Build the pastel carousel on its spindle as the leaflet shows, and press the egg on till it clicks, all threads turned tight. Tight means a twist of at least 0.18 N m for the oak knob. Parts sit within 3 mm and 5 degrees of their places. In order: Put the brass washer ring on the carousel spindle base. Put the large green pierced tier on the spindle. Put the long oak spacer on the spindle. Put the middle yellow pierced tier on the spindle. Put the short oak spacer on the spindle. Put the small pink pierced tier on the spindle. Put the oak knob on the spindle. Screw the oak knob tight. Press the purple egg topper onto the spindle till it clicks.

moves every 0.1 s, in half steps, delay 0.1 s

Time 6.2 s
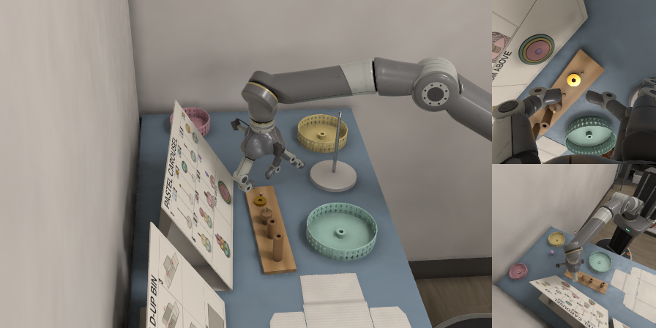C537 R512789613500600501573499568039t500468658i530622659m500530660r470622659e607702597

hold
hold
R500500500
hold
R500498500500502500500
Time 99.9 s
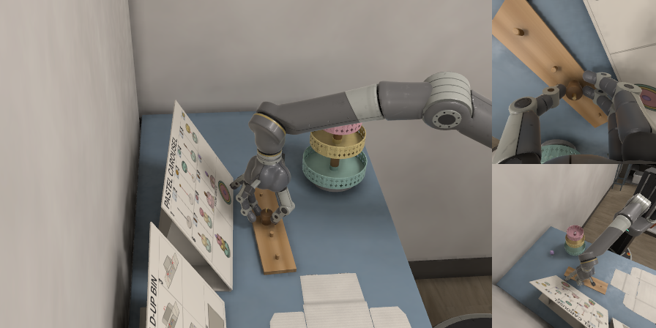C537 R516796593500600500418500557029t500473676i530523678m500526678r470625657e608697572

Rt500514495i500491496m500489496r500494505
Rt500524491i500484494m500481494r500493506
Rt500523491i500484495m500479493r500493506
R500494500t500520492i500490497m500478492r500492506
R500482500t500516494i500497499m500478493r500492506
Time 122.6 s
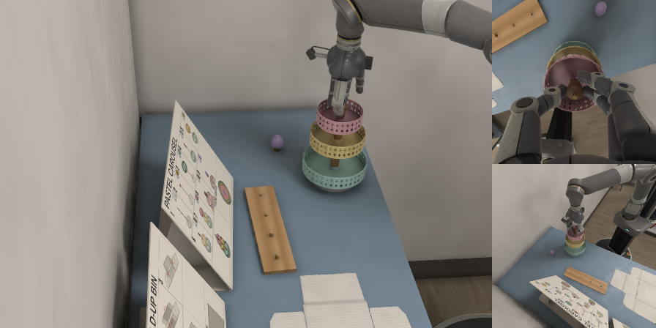C537 R564746644500600500549500587025t500476675i530513675m500525678r470600674e638666578

R501500502500600500500t500510497i500501500m500487497r500495502
R501500502500600500500t500509497m500488497
R501500502498600501500m500487496
R500500500500600500500i500501500
R500500500500600500500m500488496e466532468
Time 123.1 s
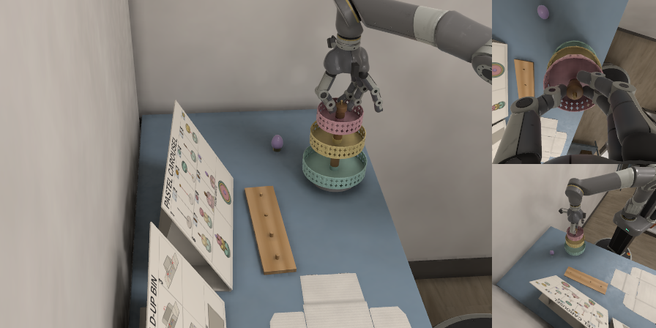C537 R564746644500600500600500498026t500476676i530514675m500525678r470595676e631671571

R500500500500600500500t500509497
R502500499500598500500
R502500499500598500500t500510497
R502500499500600500500m500487496
R500500500500600500500t500511496
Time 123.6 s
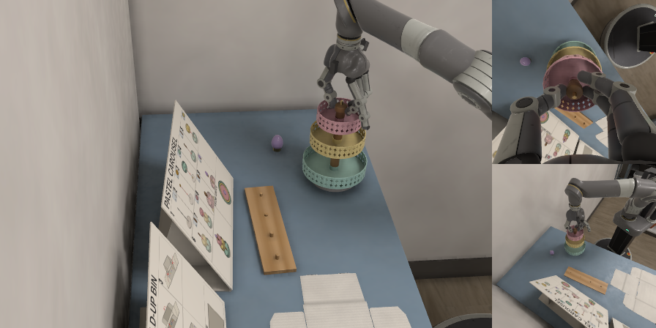C537 R564746644500600500563500422026t500475676i530514675m500524678r470595676e621682563

R502500499500592500500
R502500499500556500500
R500500500500518500500
hold
hold
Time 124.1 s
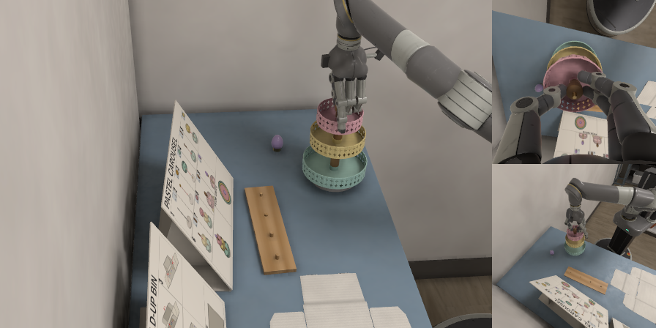C537 R564746644500600500522500403026t500476676i530514675m500524678r470595676e615688560

Rt500505498m500494498
R500500497500498500500t500500501m500499500
R500500497500496500500t500498500i500502500m500501500
R500500500500488500500t500498500i500503500m500503500
R500500500500456500500t500497499i500505500m500504500
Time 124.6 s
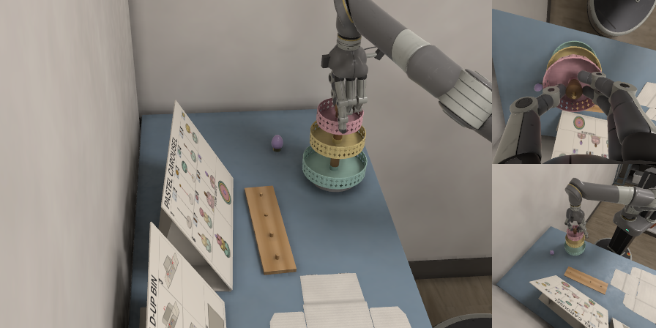C537 R564746644500600500527500404030t500473676i530515675m500526678r470595676e616688560

R500500500500422500500t500495499i500510501m500506500r500509496
R503498500500406500500t500495500i500510502m500503500r500517491
R500498500500402500500t500497500i500509502r500517490
R500500500500400500500i500506502r500516489
R500500500500398500500r500514489
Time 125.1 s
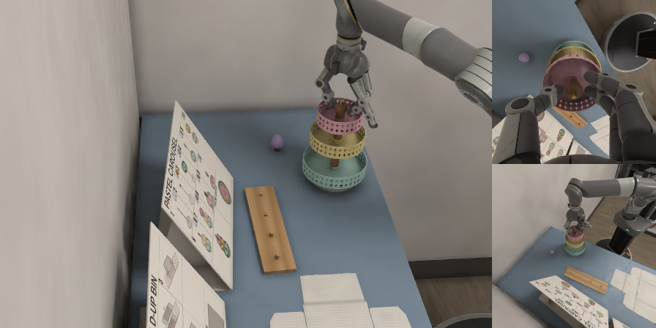C537 R564746644500600500591500459038t500468676i530527677m500530679r470612666e626676567

R500498500500400500500r500511492
R500498500501400502500i500501500r500507494
R500500500501400502500
R500500500500400500500i500501500r500500499
R500500500500400500500r500505496
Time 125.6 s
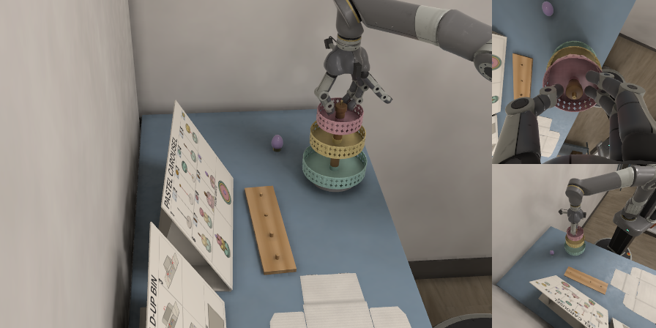C537 R564746644500600500584500554039t500468676i530529678m500530679r470620661e635668575

R500498500500400500500r500505496
R502498499500402500500
R500500500500400500500
R500500500500400500500r500501499
R500500500500400500500
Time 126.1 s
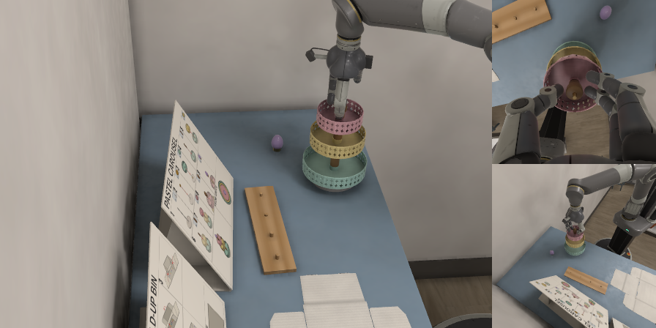C537 R564746644500600500493500600039t500468676i530529678m500530679r470624657e641664582

R500500500500400500500e511494514
R500500500500400500500
R502500499500400500500
R503498500500400500500
R501498502500400500500
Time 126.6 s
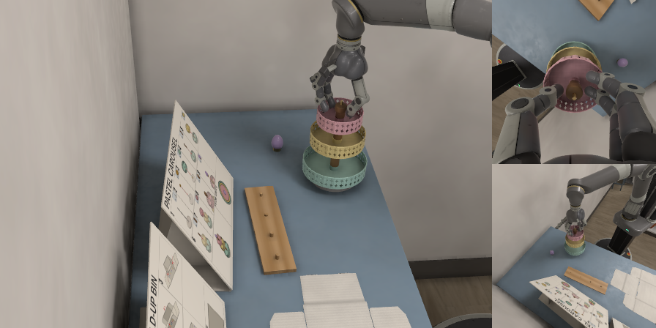C537 R565746644500600500419500558039t500468676i530529678m500530679r470625657e644663587

R498500501500400500500
R500500500500400500500
R500500500500400500500
R500500500502400499500
R500500500502400499500
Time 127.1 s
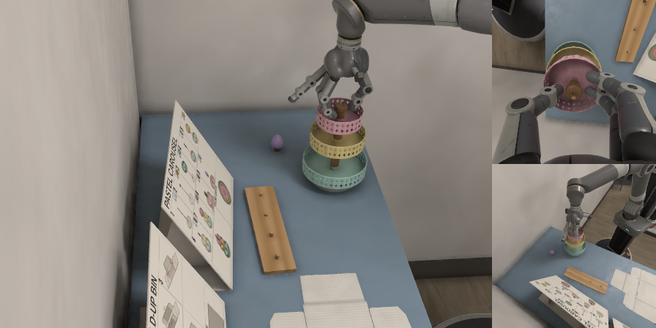C537 R564746644500600500406500465039t500468676i530529678m500530679r470625657e647662591

R501500502500400500500
R501500502499408498500t500504500i500496500m500495499
R500500500500444500500t500505500i500495500m500494499
R499500498m500494500
R500498500500502500500t500505500i500495500m500495500
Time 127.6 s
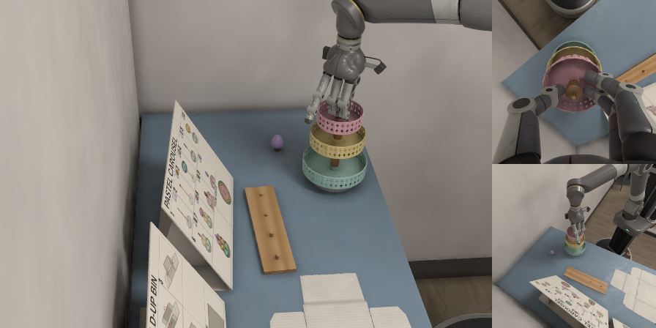C537 R565746644500600500446500416030t500472676i530525678m500525678r470625657e649661594

R500498500500514500500t500499500i500495500m500495500
R500500500500548500500t500505498i500497499m500496498r500499501e490502487
R500500500500584500500t500514495i500491497m500489496r500496504
R500500500500598500500t500524491i500485494m500482493r500493506
R500500500500600500500t500524490i500485494m500481493r500491507
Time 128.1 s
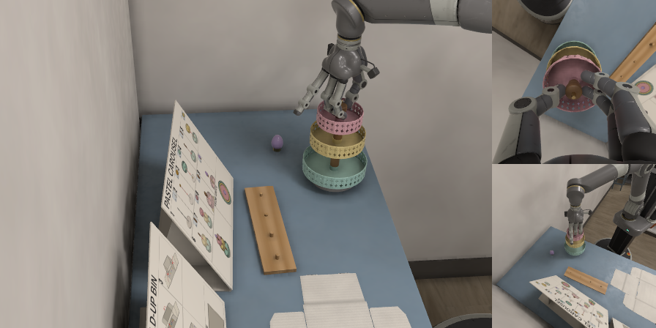C537 R565746644500600500410500457025t500475675i530515675m500524678r470621660e647662591

R499500498500600500500t500524491i500489496m500479493r500490507
R497500500500600500500t500521492i500496499r500493505
R497500500500600500500t500519493i500500501m500480494
R497500500500600500500t500516494i500503502m500482495r500501499
R497500500500600500500t500514495i500505502m500484495r500502499
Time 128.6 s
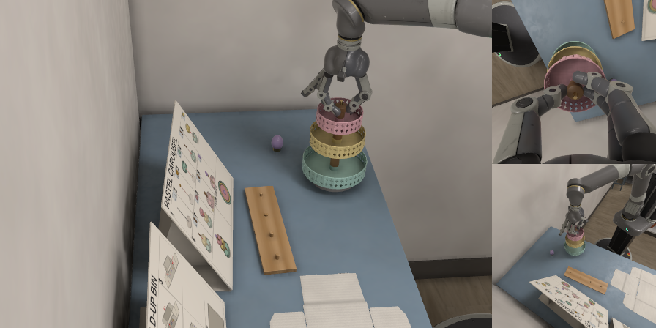C537 R565746644500600500414500550025t500477675i530506673m500525678r470606672e645663587

R498500501500600500500t500512496i500505502m500485496e484506479
R498500501500600500500t500511496i500505502m500487496
R498500501500600500500t500510497m500486496
R498500501500600500500i500503501
R498502501500600500500m500487496
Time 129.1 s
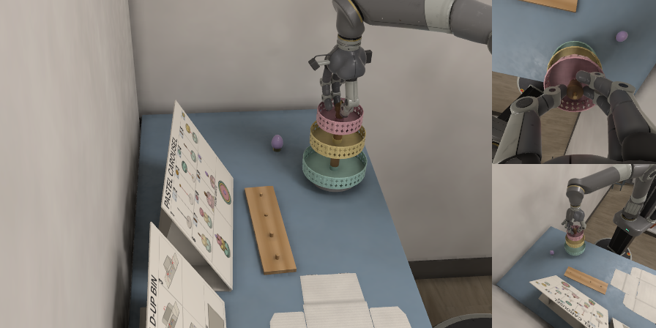C537 R565746644500600500493500600026t500476676i530512675m500525678r470607671e641664582

R498502501500600500500
R500500503500600500500t500509497
R501502502500600500500e477516473
R501502502500600500500
R501502502500600500500
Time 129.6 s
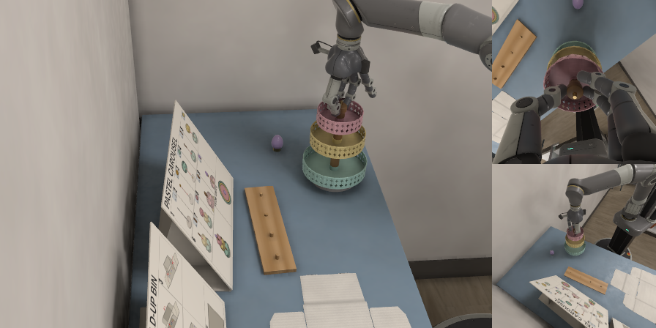C537 R564746644500600500584500554026t500476676i530514675m500525678r470607671e635668576

R501502502500600500500
R500502500500600500500
R502502499500600500500t500510496m500487496
R502502499500600500500
R502502499500600500500
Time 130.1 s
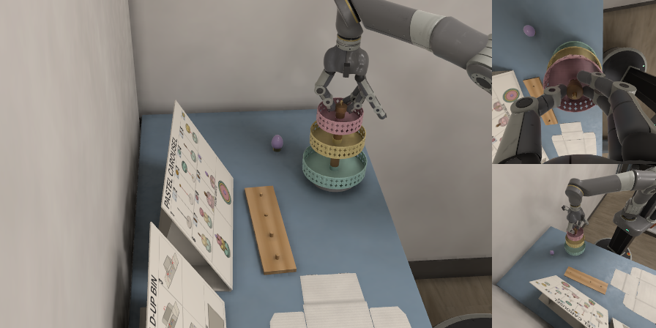C537 R564746644500600500595500470026t500476675i530514675m500525678r470607671e628674568

R502500499500600500500t500512496i500499500m500486496
R502500499500600500500t500513496e457546473
R502502499498600501500i500498499
R502502499498592501500m500486496
R499500498499556498500t500512496
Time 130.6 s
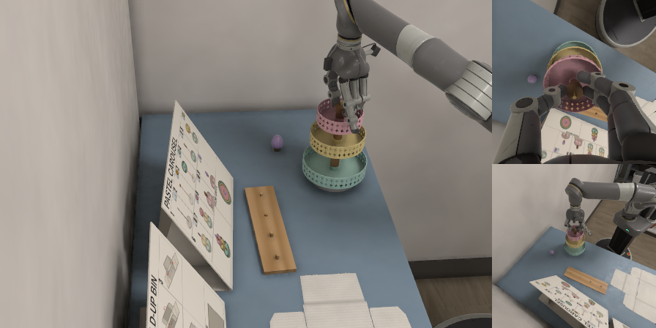C537 R565746644499600500530501405025t500476676i530512675m500525678r470607671e617686561

Ri500501500
hold
R500500497500498500500
hold
Rt500508497m500490497
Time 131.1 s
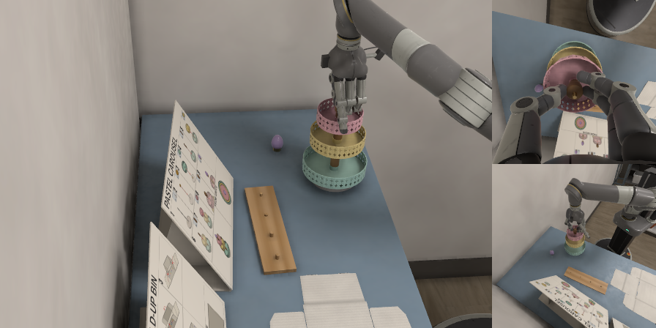C537 R565746644500600500522500402025t500476676i530513675m500525678r470607671e616688560

Rt500503499m500497499r500501500
R500502497500496500500t500499500m500501500
R499502498500494500500t500498500i500502500m500502500
R499500498500486500500t500497500i500504500m500504500
R500500500500456500500t500496500i500505500m500505500r500499501
R502500499500422500500t500495500i500511502r500508494
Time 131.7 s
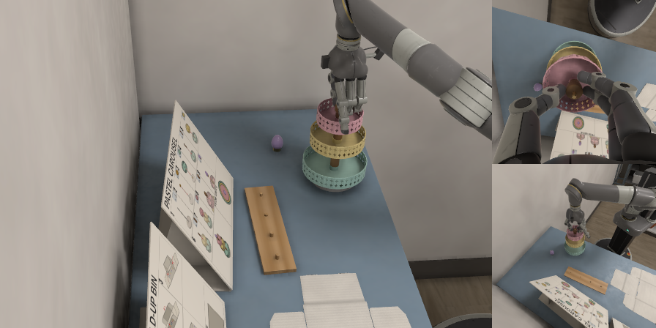C537 R564746644500600500532500405032t500472676i530515675m500528678r470607671e618685561

R503500500500406500500i500511503m500501500r500512491
R501500502500402500500i500510503r500508494
R498498501500400500500t500499500i500506502r500507495
R500498500500400500500r500511491
R500498500500400500500i500502500r500509493
